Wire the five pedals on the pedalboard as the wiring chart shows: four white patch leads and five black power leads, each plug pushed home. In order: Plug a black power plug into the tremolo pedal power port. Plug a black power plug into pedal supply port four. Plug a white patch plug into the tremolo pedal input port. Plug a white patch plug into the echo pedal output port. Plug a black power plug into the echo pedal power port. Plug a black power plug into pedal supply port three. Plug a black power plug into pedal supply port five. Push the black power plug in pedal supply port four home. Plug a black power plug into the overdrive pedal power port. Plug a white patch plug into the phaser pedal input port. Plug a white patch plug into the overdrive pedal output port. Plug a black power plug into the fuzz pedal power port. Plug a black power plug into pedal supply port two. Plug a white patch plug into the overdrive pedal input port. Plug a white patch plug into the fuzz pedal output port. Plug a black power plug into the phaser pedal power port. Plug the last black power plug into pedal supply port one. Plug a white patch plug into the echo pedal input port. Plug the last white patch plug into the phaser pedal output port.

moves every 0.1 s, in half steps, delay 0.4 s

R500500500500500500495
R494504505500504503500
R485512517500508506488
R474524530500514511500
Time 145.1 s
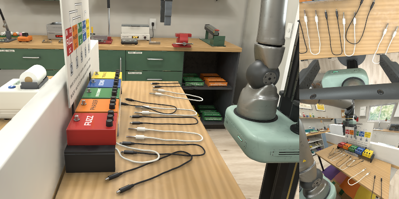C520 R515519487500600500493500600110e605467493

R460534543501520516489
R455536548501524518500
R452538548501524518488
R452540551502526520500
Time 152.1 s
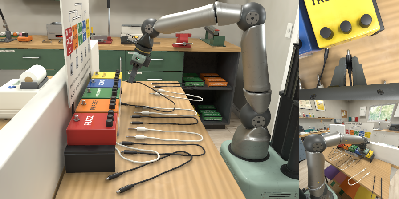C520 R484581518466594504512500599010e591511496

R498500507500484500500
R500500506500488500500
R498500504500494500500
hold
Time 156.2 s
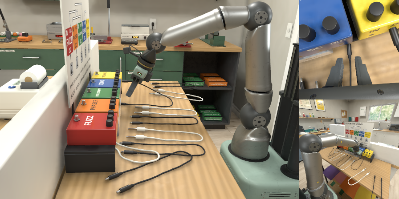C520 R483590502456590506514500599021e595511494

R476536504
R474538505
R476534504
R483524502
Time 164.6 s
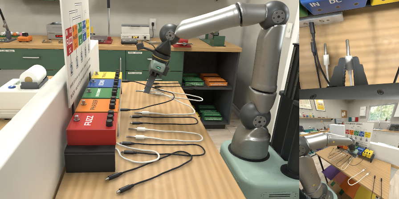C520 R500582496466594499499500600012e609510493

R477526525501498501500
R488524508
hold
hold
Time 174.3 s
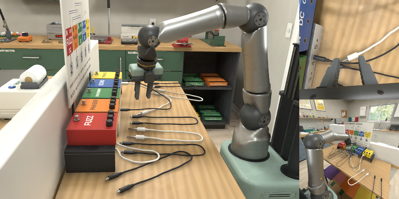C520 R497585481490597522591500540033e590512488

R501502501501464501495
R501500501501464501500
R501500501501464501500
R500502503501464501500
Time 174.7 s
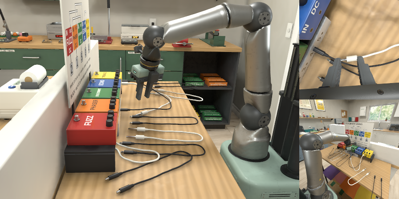C520 R497585481484597520577500564028e594511489

R500502503500464503495
R501502501500464503500
R503500503501466501500
R501502504501466501500
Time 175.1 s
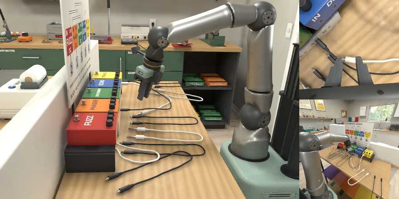C520 R498585481478596516556500583023e597510491

R500502503500464500495
R500502503499464501500
R501502501500464503500
R501500501500464503500
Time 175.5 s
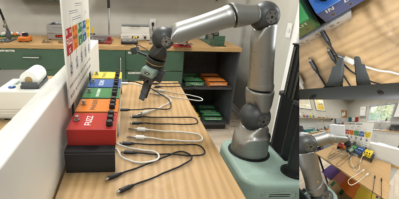C520 R498586482472596509531500595018e601510492

R500500503500464503496
R500502503500464503500
R501502501500464500500
R500502503500464500500
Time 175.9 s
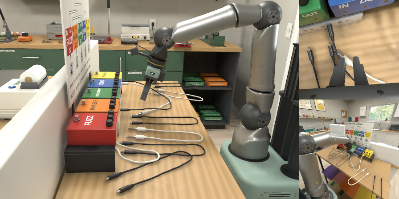C520 R498586483470595501504500600013e603510493

R500502503499464501500
R501502501499464501500
R501502501500464503491
R501502501500464503500
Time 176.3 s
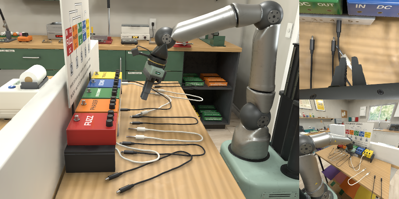C520 R498586483469595492476500597009e604510494

R501506501499468501500
R497530500499478501500
R496550496500488500500
R502544487500494500500
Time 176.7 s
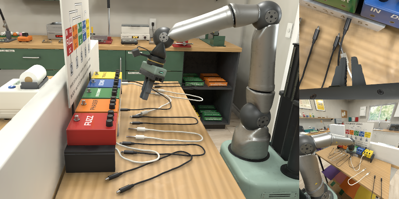C520 R498587484471594483450500586000e603510494

R510522482500498500524
R510508488500500500500
hold
hold
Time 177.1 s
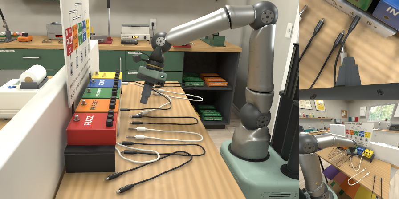C520 R498593483474594478435500576000e599510493

hold
R500508500
R499516499
R499518499
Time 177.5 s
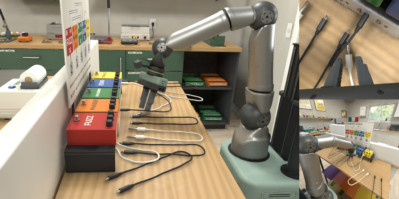C520 R499596481474594478434500575024e599510493

R499516499
R499510499
hold
hold
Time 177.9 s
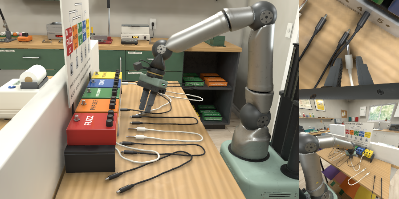C520 R499598481474594478434500576024e599510493

R500500500500500500476
hold
hold
hold
R501498507
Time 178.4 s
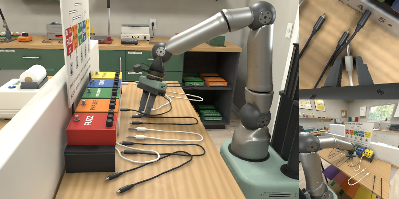C520 R499600480474594478434500576024e598510493

R505492520
R505476526
R506456521
R505440514
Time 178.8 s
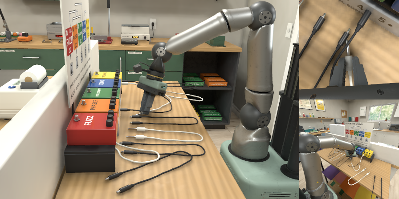C520 R499600480474594478434500575012e598510493

R504432507
R501440501
R499454499
R499474499
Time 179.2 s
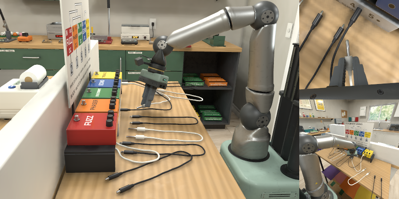C520 R500593485474594478434500576012e601510494

R500490500
hold
hold
hold
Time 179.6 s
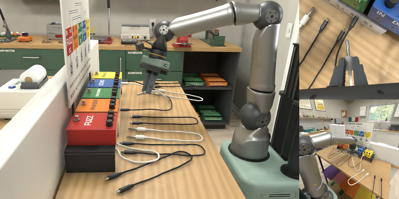C520 R500581486474594478435500576012e604510495

R496502504500506500500
R493502510500512500500
R491500514500516500500
R490500515500516500500
R488500514500516500500
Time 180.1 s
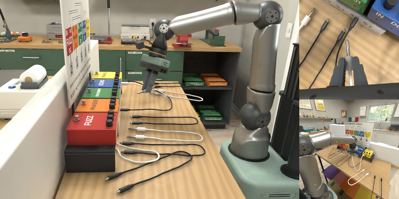C520 R501580486474594478434500576012e605510495

R488502514500518500500
R490502515500518500500
R490500515500518500500
R490500515501518501500
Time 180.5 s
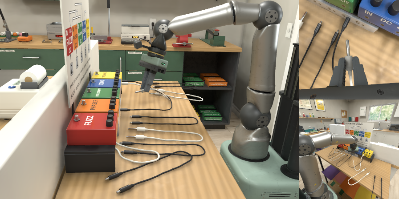C520 R499580488472594480443500582012e604510495

R490500515501516501500
R490500512500516500500
R488500514500518500500
R490500515500518500500
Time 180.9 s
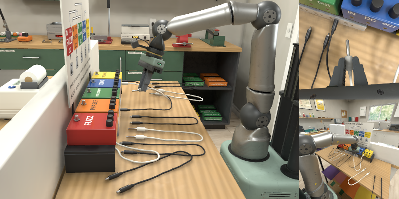C520 R496581492470594484455500589012e603510494

R490502515500518500500
R490502515500518500500
R490502515500516500500
R490500515500516500500
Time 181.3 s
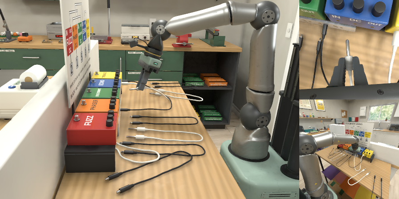C520 R494581495468594489467500594012e601510494

R488500514500518500500
R490500512500516500500
R493500510500512500500
R496500507
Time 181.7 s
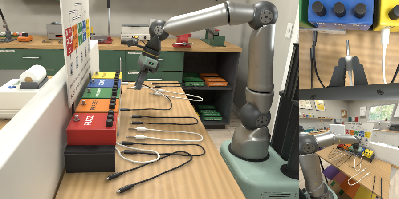C520 R491581498466594493480500598012e600510494

R500500503500502500500
hold
R500500500
R497502500
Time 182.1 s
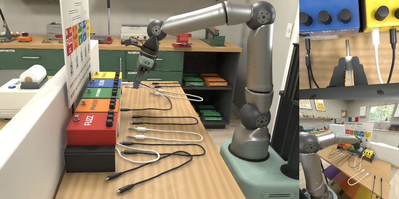C520 R489581501466594497492500600012e598510494

R489500500
R480500499
R476500498
R476500498
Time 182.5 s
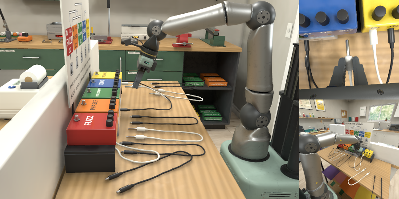C520 R489581501466594497493500600012e598510494

R476500498
R475500499
R473500498
R473500498
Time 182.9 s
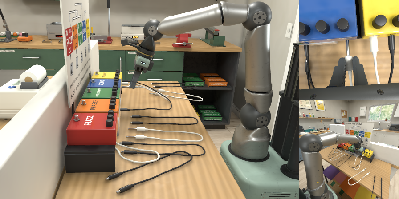C520 R485581501466594497492500600012e594511493

R468500498
R468500498
R477500499
hold
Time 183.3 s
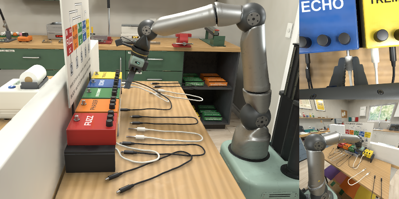C520 R481581501467594497492501600012e589512493

R492500500
R501500501
R504498502
R504498502
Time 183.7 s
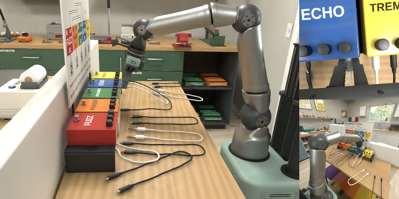C520 R478581501469595497492501600013e585513492

hold
hold
R503498500500500500514
R503496500500500500509
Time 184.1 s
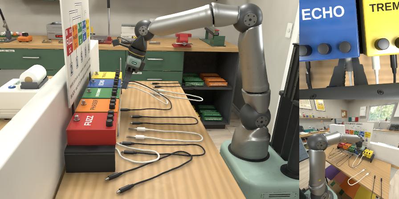C520 R478582501466594497492500600013e587512492

R510484499
R523474495
R547474489501500499500
R570482478500500494506
R576490461500500492500
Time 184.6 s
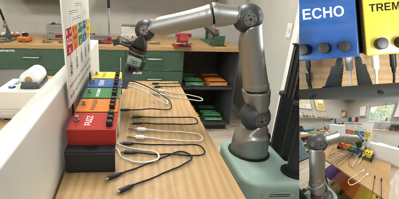C520 R479581501466594497492500600022e587512492

R567496445502500490515
R539500428502500487500
R513502414501500483512
R494516415501500483500
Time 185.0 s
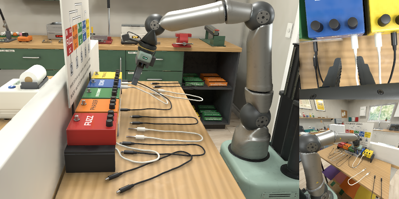C520 R490576497468595497492500600027e597510493

R488526426502500487500
R487532454
R491532484499500499500
R496518498
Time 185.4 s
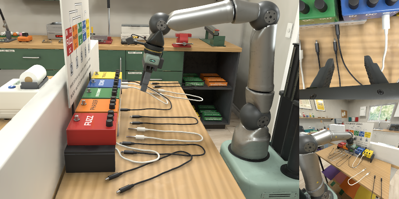C520 R497576480478598498492500600055e601510493

R497506500500500500504
hold
R500500500500500500497
hold
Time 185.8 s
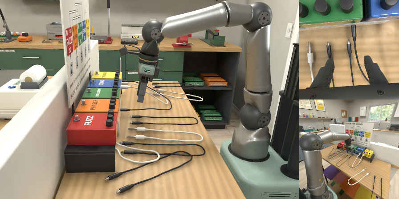C520 R495583472483598499493500600055e593511489

hold
R504504502498500504485
R510510502498500510460
R516518502498500518468
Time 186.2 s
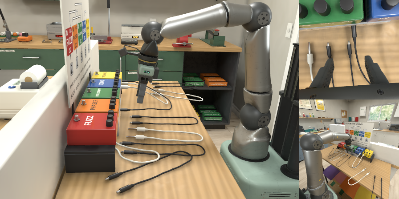C520 R495583472482598499493500600056e593511489

R516526502498500524485
R503538500498502518500
R486548500500502508500
R480544499501500504500
